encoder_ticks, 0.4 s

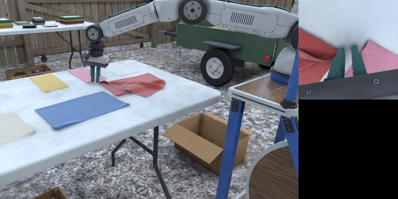R joints -40 75 36 0 64 -93, 902 524 761, 8 6 -99, 72 68 10, 14. Camera -160 1045 1159, 71 -58 -40, -62 -78 2
1596,2898,2453,2046,2774,986,14

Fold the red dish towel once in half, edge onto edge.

1578,2775,2653,2034,2708,1134,26
